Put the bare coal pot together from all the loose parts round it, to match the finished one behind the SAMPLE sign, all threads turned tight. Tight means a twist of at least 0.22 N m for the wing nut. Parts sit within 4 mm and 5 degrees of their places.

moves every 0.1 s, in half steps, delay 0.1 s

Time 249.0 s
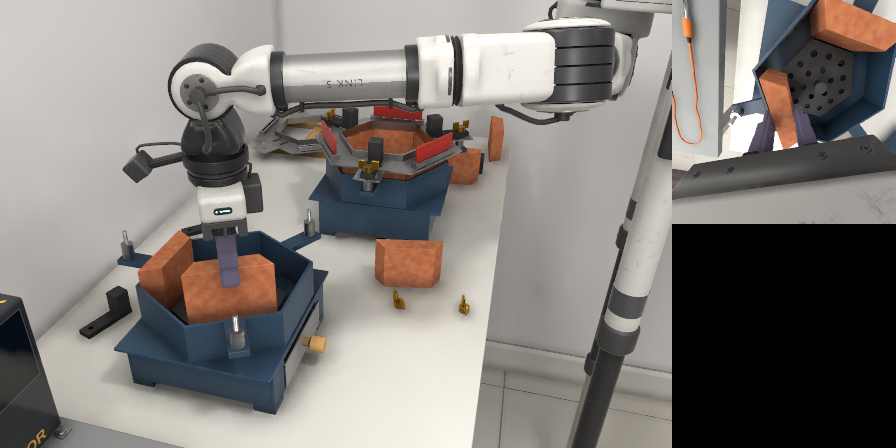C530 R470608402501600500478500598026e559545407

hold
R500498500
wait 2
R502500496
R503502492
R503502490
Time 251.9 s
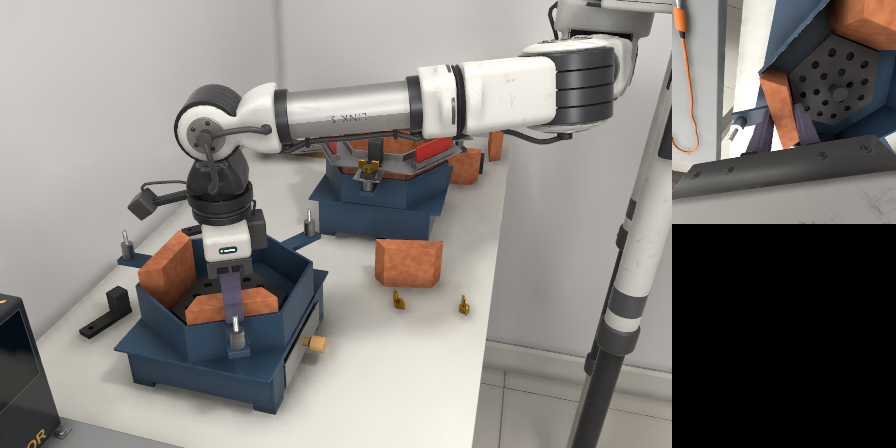C530 R471616399501600500478500597036e560549405

R500498500
R500484500
R502474500
R502480500e504520494
Re501550490
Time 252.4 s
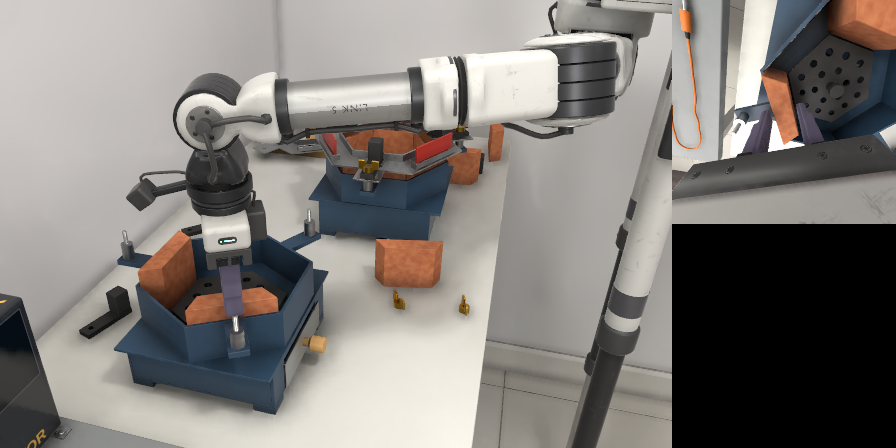C530 R471612399501600500478500598036e560547405

Re499568490
Re496568494
R502502500e494568498
Re490564505
R504486504500500498510
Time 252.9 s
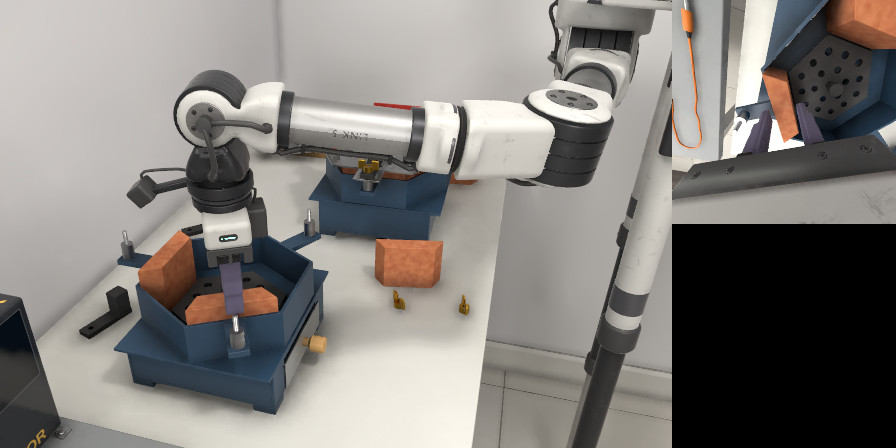C530 R471612399500600500478500597036e560563404

R509448509500502500500
R524438524500504500500e510506493
R543456545500506500500
R562488562502508500500
R575510573500512500500
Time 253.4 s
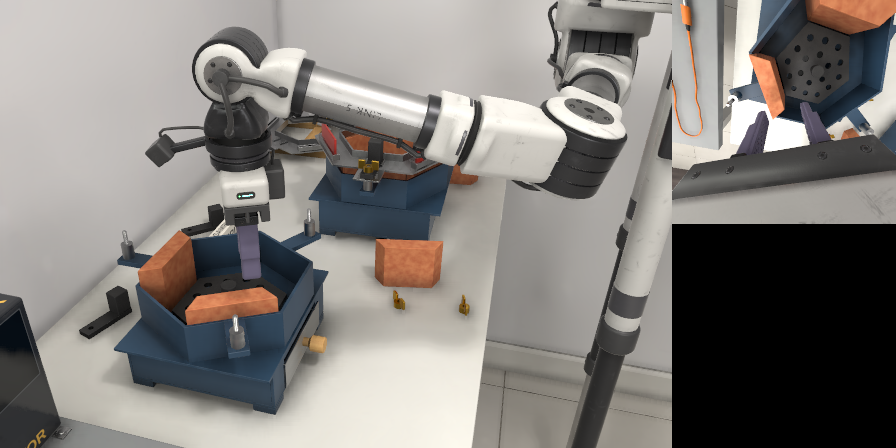C530 R476602404500600500480500598046e563565402

R582526580500512498500
R584534582502512498500
R586538584502512498500
R586538584502514498500
R584536584502514498500
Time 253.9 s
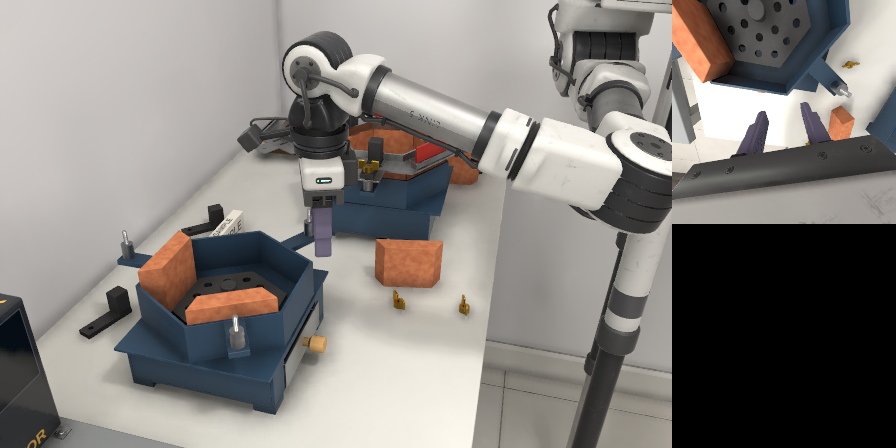C530 R499609426500600499492501600046e579572397

R584536584502512498500e540540499
R584536584502512498500
R584538584502512498500
R582542578502512498500e525568512
R573544571502510498500e514612529
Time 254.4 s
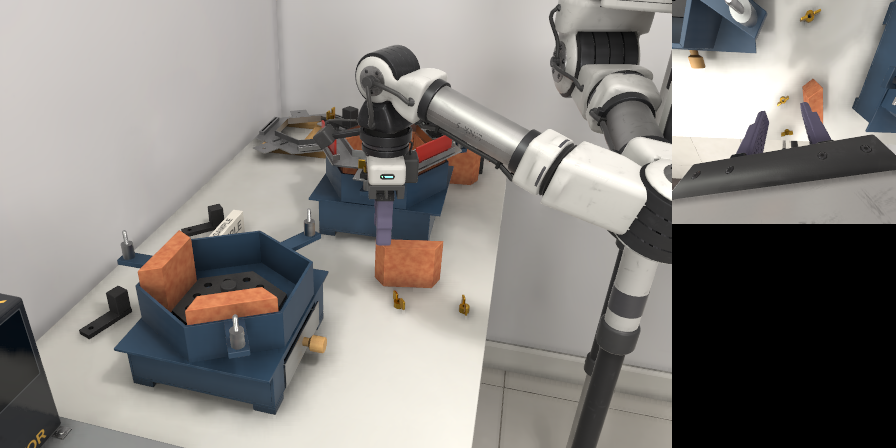C530 R521618447500600499503501600046e590581396

R554542554502508500500e507610538
R528526530e506564524
Re499522510
R500502502500500498500
hold
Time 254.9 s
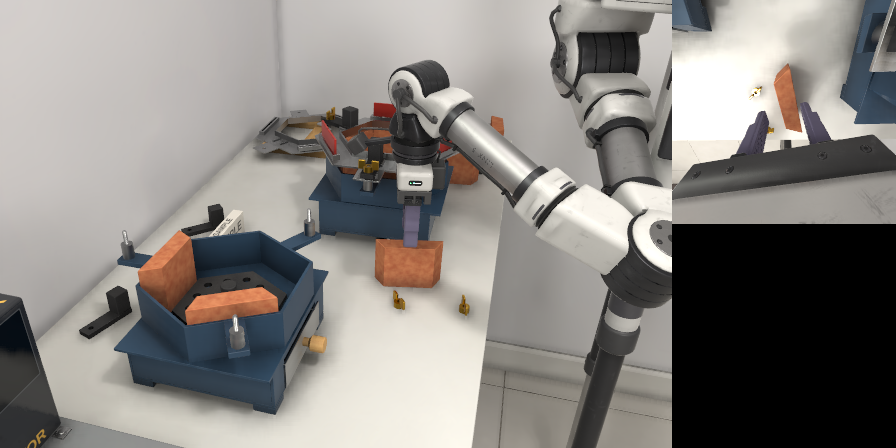C530 R530624456499600500508500600046e593601402

hold
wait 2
R498500502500502500500 B499499502
R496500506 B499498504
R493500509500502500500 B498497507
R491500511500504500500 B497495509
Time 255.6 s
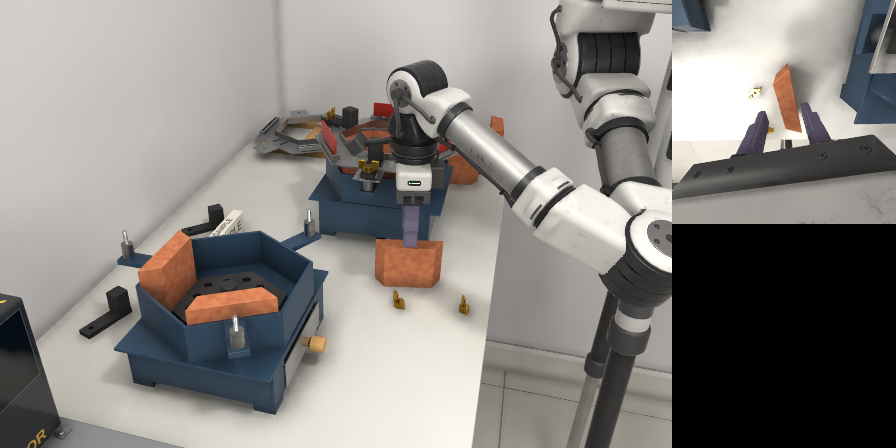C530 R530624457500600500508500600046e592600402

R489500513500506500500 B496494512
R487500517500506500500 B496493514
R483500519500506500500 B496493516
R481500519500506500500 B495492517
R481500521500508502500 B494491519
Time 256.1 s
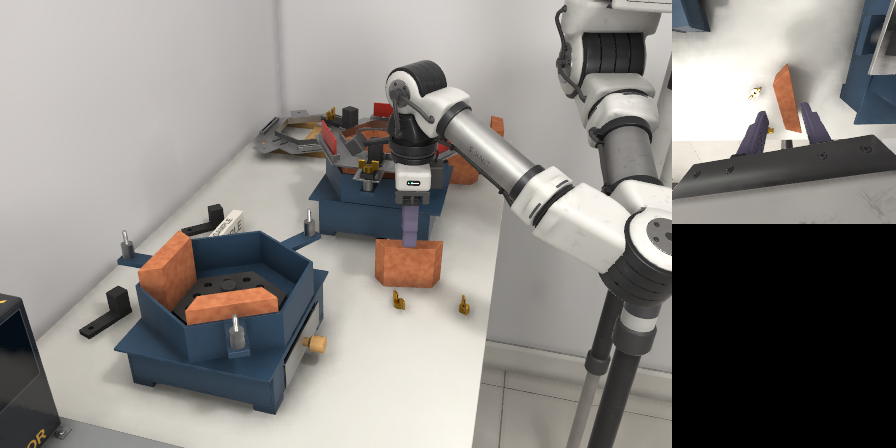C530 R529624457501600500508500600046e592599401

R482500523500508502500 B494490521
R480500525500508500500 B494489522
R476500528500510500500 B493488523
R476500528500510500500 B493488524
R478498528500510500500 B493488524
